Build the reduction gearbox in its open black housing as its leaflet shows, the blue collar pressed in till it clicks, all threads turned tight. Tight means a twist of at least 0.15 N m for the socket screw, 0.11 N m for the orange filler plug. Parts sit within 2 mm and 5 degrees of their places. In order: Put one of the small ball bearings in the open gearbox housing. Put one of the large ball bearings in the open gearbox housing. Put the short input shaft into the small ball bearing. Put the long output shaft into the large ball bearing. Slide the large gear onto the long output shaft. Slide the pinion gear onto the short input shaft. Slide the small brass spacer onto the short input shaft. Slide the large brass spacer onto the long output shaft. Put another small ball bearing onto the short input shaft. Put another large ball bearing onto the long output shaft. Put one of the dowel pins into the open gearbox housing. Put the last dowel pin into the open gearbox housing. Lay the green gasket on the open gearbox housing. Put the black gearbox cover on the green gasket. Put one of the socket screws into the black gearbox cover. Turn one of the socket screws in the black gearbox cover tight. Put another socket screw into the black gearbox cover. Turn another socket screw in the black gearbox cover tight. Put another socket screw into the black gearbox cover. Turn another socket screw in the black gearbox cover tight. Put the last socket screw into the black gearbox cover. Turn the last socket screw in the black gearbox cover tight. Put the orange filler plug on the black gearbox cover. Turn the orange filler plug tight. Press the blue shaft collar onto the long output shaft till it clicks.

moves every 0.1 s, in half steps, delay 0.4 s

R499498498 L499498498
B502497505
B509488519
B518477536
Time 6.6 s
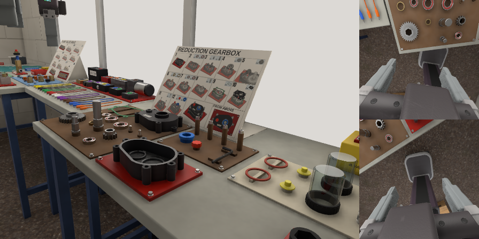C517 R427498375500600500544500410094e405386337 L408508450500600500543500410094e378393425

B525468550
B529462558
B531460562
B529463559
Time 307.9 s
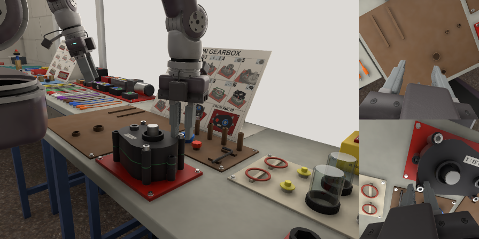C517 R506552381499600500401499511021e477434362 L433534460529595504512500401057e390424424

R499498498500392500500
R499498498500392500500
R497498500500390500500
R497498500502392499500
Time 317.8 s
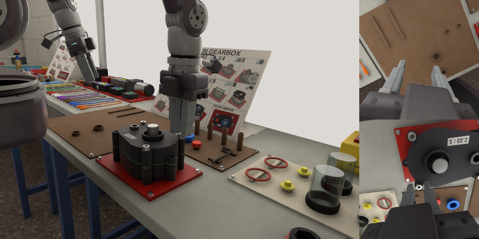C517 R505549382498600500421498562022e475432361 L433534460529595504512500401057e390424424

R508500543501434502500
R508502543501432502500
R510504542503432500500
R508504543503432500500
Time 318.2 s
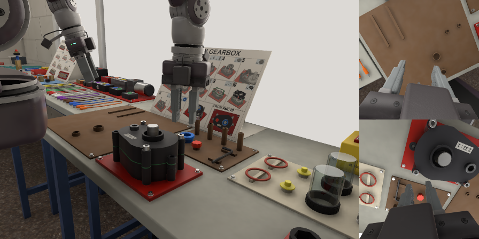C517 R508546391498600499401498515028e476433366 L433534460529595504512500401057e390424424

R508502543501434502500
R510502545502432499500
R511504544502432499500
R510504542501434502500
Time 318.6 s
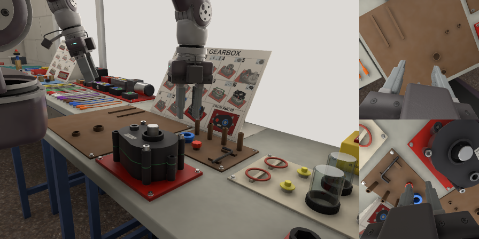C517 R510547401498600498407497464028e478437372 L433534460529595504512500401057e390424424

R510502542501434502500
R508502543503432500500
R510502545503432500500
R510502542503434500500
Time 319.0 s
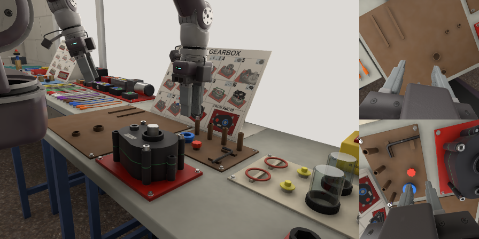C517 R512548411498600498437497422028e479441377 L433534460529595504512500401057e390424424

R510504542503432500500
R508504543503432500500
R508504543503434500500
R511502544503434500500
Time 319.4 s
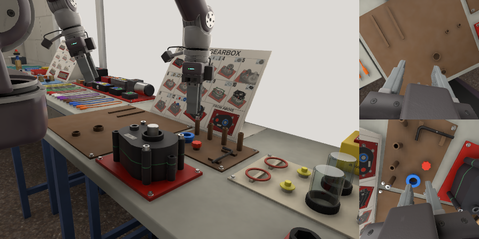C517 R515549421498600498484498401028e481446383 L433534460529595504512500401057e390424424

R510502542503434500500
R508502536502440499500
R506502530502452499500
R502500516503474500500
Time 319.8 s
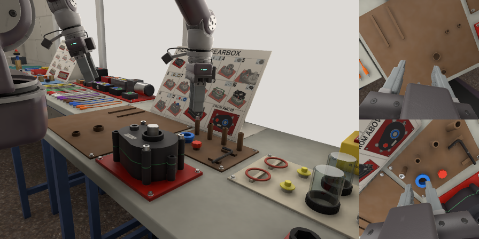C517 R517550431498600499535500406028e482452388 L433534460529595504512500401057e390424424

R500498503
R500498497500500500500
hold
R499498498
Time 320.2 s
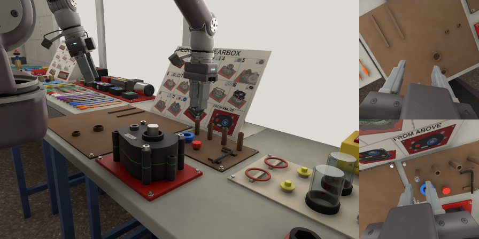C517 R519551439498600499569501428028e483457392 L433534460529595504512500401057e390424424

hold
R499508498
R499518498
R500528500
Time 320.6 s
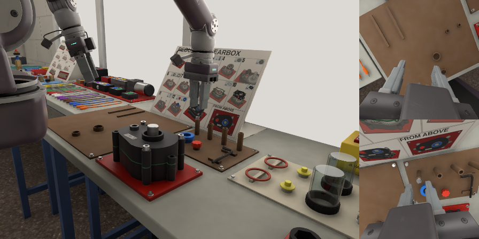C517 R519551439498600499570501429028e483457392 L433534460529595504512500401057e390424424

R500532500502500499500
R499528498
R498520497
hold
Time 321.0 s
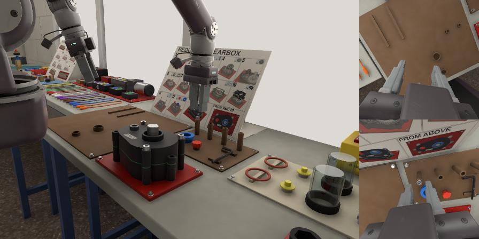C517 R519555439498600499570501429028e484460393 L433534460529595504512500401057e390424424

hold
R499498498
R499500498500500500473
hold
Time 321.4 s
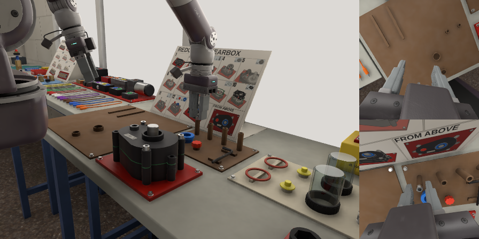C517 R519560439498600500570501429028e484462394 L433534460529595504512500401057e390424424

hold
hold
hold
hold
R499488498
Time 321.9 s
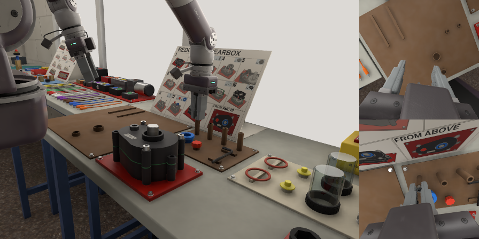C517 R519560439498600500570501429012e485462394 L433534460529595504512500401057e390424424

R499476498
R499462498
R499452498
R499446496
R500444497
R494446492
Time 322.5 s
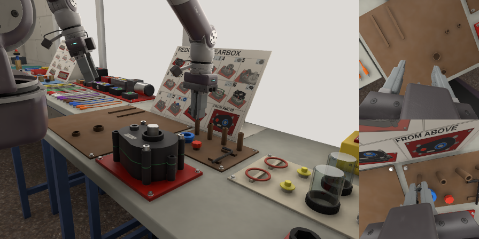C517 R519557439498600500570501429012e484460393 L433534460529595504512500401057e390424424

R470448472
R448452451
R434466434
R425482426
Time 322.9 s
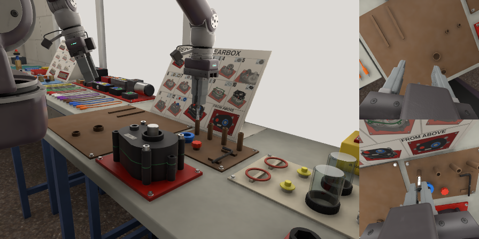C517 R519545439499600500570501429012e482452390 L433534460529595504512500401057e390424424

R423490427
R425492428
R423492427
R424492424
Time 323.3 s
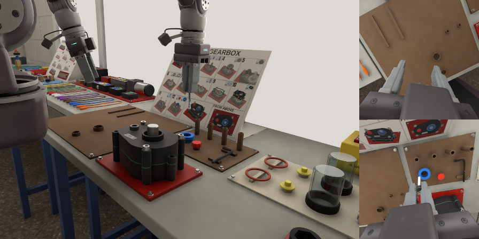C517 R508537428499600501570501429012e473436380 L433534460529595504512500401057e390424424

R424492424
R423492427
R427494432
R432498435
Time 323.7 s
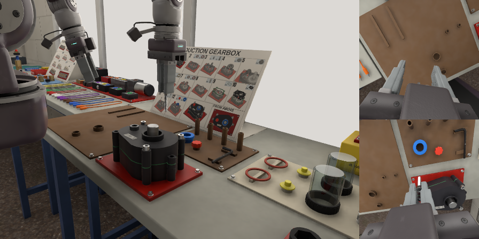C517 R491535412499600501570501428012e462426369 L433534460529596504512500401057e390424424

R446510448
R459520460
R475526476
R491524491
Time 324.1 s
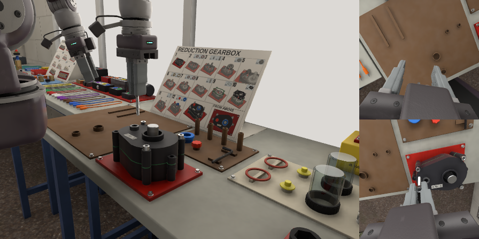C517 R475533397499600500570501428012e453420358 L433534460529595504512500401057e390424424

R498514497
hold
hold
hold
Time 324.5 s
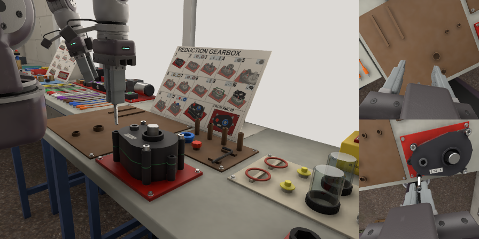C517 R468538389499600500570501428012e452421358 L433534460529595504512500401057e390424424

R499500498
R500504500502498499500
R501506502
R500506500
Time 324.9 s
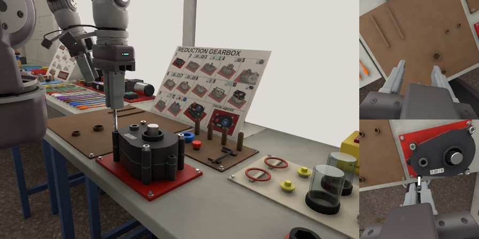C517 R468539389499600500570501428012e452421358 L433534460529595504512500401057e390424424

R499506498
R499508498
R500508500500474500500
R500508500500430500500
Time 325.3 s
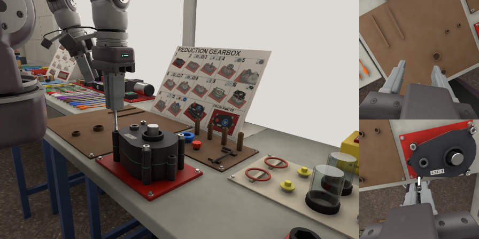C517 R468540390499600500570501429012e452422359 L433534460529595504512500401057e390424424

R499510498500404500500
R499510498502398499500
R499510498502396499500
R499510498499396498500
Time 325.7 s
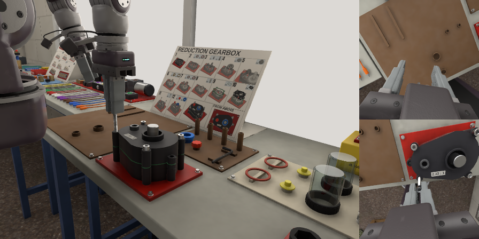C517 R468542390499600500581501441012e453423361 L433534460529595504512500401057e390424424

R499510498499396498500
R497510500500396500500
R499508498500396500500
R499508498500396500500
